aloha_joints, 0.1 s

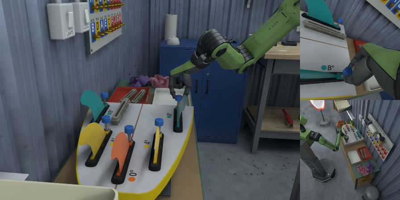R joints 9 36 110 -110 76, 442 -432 157, 0 0 -100, 20 -98 0, 11, tips 15 28 125, 15 64 126, 7 45 70, -10 42 62. Torso joints 778. Base. Camera 1127 137 485, -64 -67 -36, -73 69 1
[0.155, 0.636, 1.912, -1.917, 1.321, 0.12, 0.015, 0.028, 0.125, 0.015, 0.064, 0.126, 0.007, 0.045, 0.070, -0.010, 0.042, 0.062, 0.778, 0.000, 0.000, 0.000]

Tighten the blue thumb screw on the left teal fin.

[0.157, 0.635, 1.911, -1.917, 1.321, 0.18, 0.014, 0.024, 0.125, 0.016, 0.068, 0.126, 0.007, 0.045, 0.069, -0.010, 0.042, 0.062, 0.778, 0.000, 0.000, 0.000]
